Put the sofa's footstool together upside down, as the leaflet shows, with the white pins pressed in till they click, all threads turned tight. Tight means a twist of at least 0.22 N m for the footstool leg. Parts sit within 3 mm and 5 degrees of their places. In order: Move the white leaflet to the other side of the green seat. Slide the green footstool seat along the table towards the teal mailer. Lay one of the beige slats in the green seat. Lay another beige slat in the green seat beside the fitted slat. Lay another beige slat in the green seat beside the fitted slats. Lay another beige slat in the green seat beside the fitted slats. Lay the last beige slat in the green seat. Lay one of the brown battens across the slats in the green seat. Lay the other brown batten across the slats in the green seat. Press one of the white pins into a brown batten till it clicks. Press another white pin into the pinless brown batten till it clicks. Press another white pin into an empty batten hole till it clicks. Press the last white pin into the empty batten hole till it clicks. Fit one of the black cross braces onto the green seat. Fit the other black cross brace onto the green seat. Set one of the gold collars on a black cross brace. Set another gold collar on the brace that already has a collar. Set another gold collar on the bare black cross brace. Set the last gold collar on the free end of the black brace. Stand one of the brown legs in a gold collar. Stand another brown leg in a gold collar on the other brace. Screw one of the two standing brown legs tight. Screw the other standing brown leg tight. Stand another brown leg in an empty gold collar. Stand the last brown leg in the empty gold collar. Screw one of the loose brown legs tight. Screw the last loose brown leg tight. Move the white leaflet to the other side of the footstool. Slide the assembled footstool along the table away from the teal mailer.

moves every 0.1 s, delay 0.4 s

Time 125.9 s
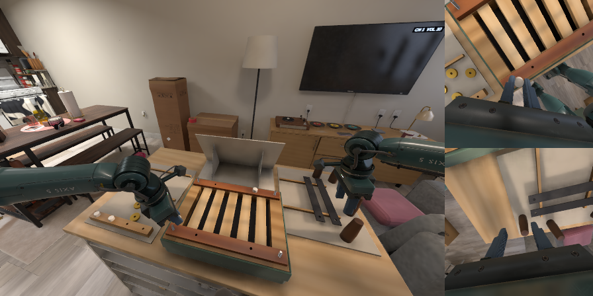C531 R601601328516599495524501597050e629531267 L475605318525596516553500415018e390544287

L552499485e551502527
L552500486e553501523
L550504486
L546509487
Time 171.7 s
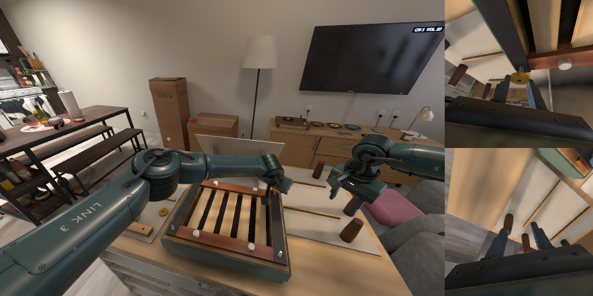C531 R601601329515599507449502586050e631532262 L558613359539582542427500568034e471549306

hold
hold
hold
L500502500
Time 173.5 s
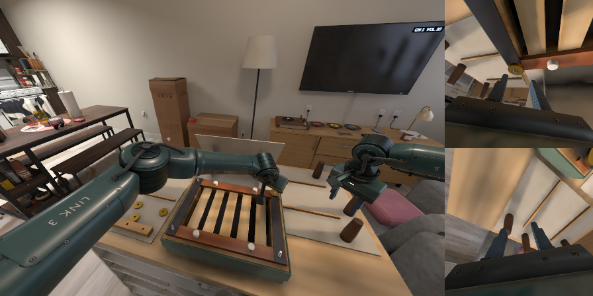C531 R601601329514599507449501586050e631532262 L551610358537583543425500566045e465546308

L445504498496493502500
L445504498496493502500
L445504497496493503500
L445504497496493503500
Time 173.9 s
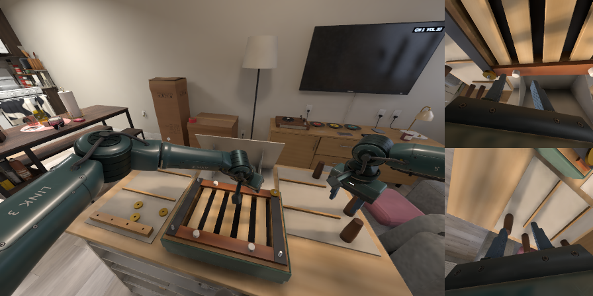C531 R601601329514599507449502586050e631532262 L525610357530586541418501557052e441541310

L446504498496493502500
L446504498496493502500
L445504497496493502500e465493484
L445504497496494502500e466493482
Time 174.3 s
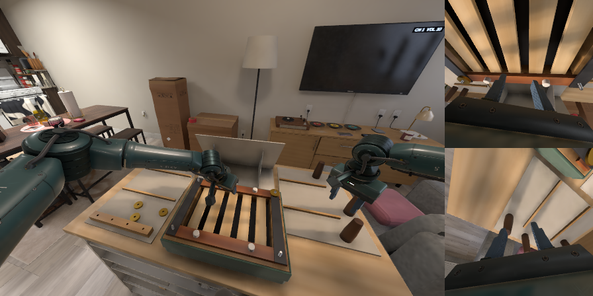C531 R601601329514599507449502586050e631532262 L502612356523589539413501548052e424539307

L446503498496494502500e467498481
L446504498496493503500e470500481
L446504497496493503500
L446505497496493502500
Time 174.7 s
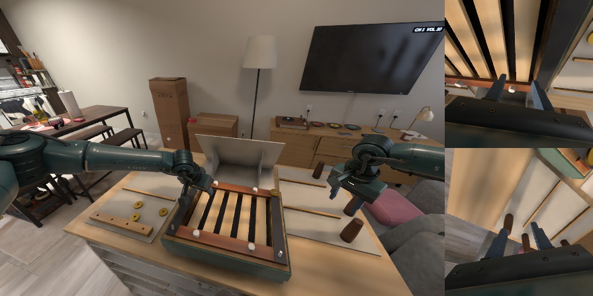C531 R601601329514599507449502586050e631532262 L479613354517592536408502540052e408536300

L447509498497493502500
L451517498497494502500
L462530498497495502500
L475539499
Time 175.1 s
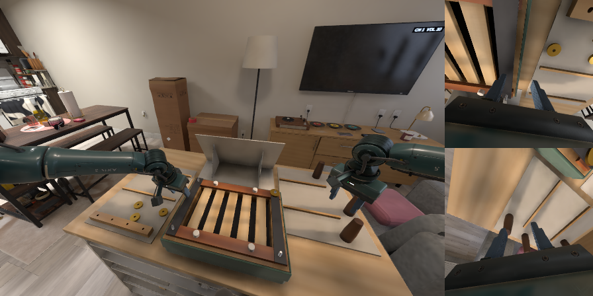C531 R601601329514599507449502586050e631532262 L459615353512594533405501531052e398537294

L487538499
L495529499500499500500e505509506
L500516500e505503505
Le502501502
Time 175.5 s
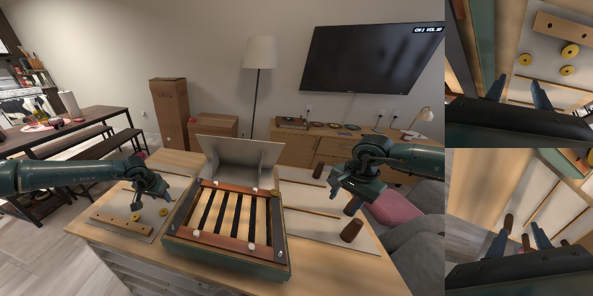C531 R601601329515599507449502586050e631532262 L440624352507595529403500523052e390540286

hold
hold
L500500500
hold
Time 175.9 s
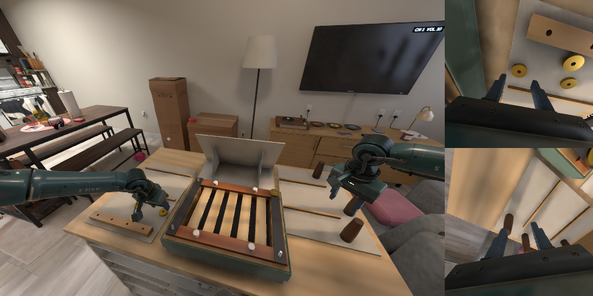C531 R601601329515599507449502586050e631532262 L438634352506595529403500523052e391544288

hold
L500509500
L501519501
L501521501
L501516500
L500509500
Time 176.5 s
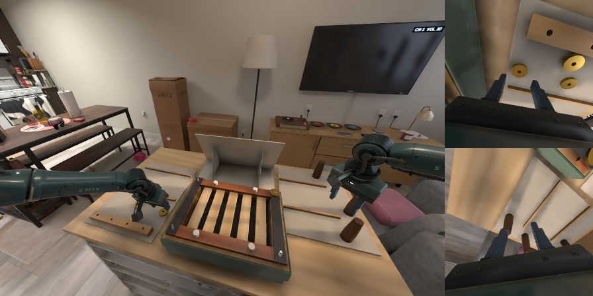C531 R601601329515599507449502586050e631532262 L438634352506595529403500523052e391544288

hold
hold
L500500500500500500460
L500500500500500500460
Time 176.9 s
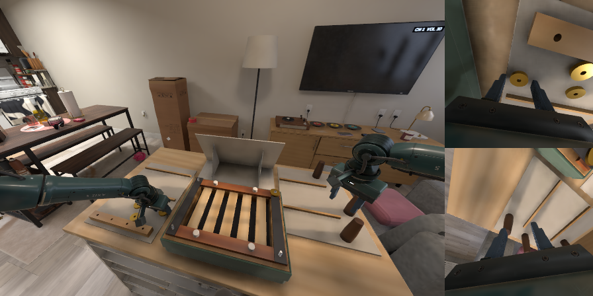C531 R601601329515599507449502586050e631532262 L439642352506595529403500523052e393549290

L500500500500500500460
L500500500500500500460
L500500500500500500490
L500500500500500500490
L500500500500500500490
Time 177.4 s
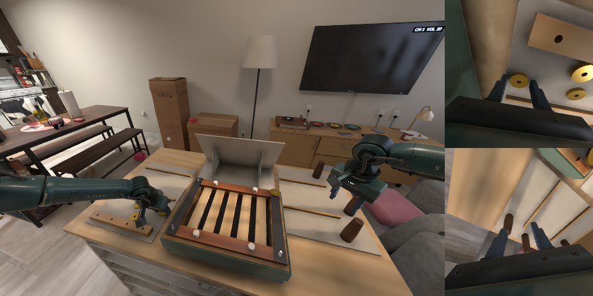C531 R601601329515599507449502586050e631532262 L438642352506595529403500523038e393549290

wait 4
L500485500
L500468500
L502454499
L506449497500501500500
L519452492500504500500
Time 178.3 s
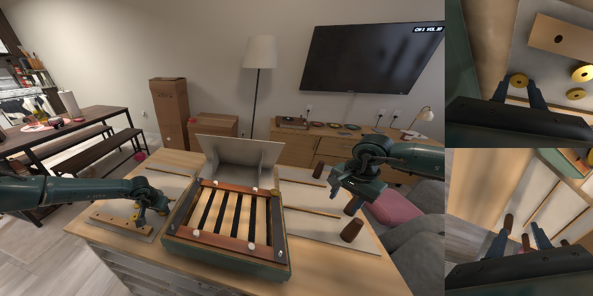C531 R601601329515599507449502586050e631532262 L438642352506595529403500523036e393549290

L531460486500507500500e504479502
L542475481500509500500
L549487478500510500500
R500500500 L552494476499511500500
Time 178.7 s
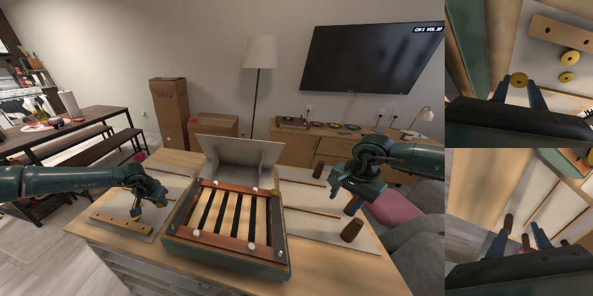C531 R601601329515599507449502586050e631532262 L439626352507595529403500523036e389541286

L552495477500511500500
L552495476500511500500
L552495476500511500500
L552495476500511500500e535495521
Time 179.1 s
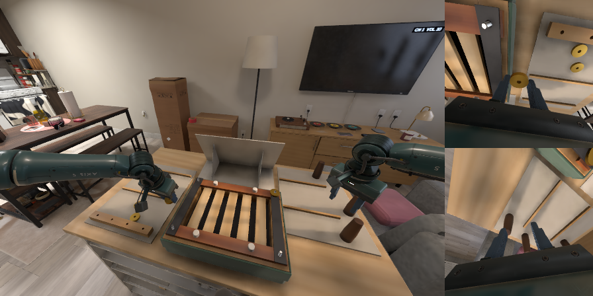C531 R601601329515599507449502586050e631532262 L456614344510595529406499535036e393535289

L552495476499511500500e537494520
L552495477500511499500e538496518
L551495477500510499500e540498516
L552495476500510500500
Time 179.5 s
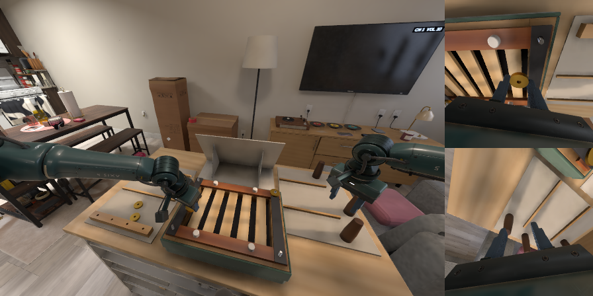C531 R601601329515599507449502586050e631532262 L478612334514595527413499549036e404534297

L552495476500511500500
L552495476500511500500
L551495477500511500500
L551494477500511499500
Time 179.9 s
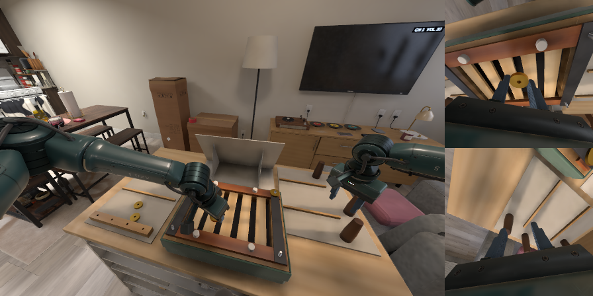C531 R601601329515599507449502586050e631532262 L503609323518595523423499564036e425532307

L551495476500511499500
L550499476500511500500
L547504479500510500500
L531514486500506499500
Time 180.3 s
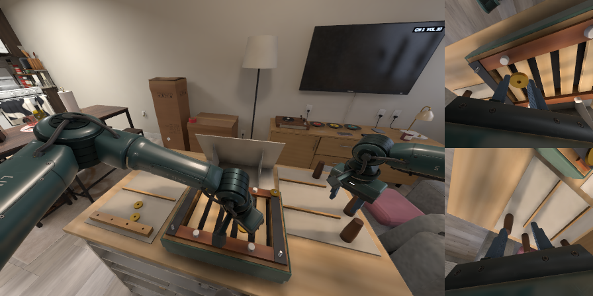C531 R601601329515599507449502586050e631532262 L522608315521596521433499574036e440532309

L514521494500503499500
L502516499
hold
hold
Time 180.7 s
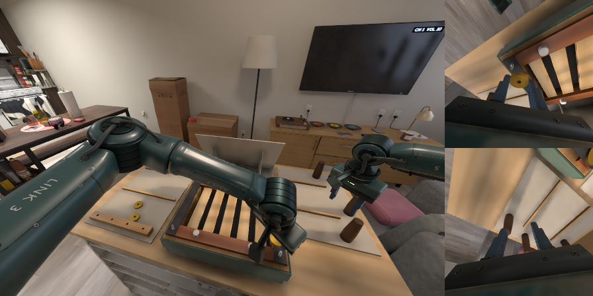C531 R601601329515599507449502586050e631532262 L543607305524596517445499583036e459534309

L500500500
hold
hold
L495502498
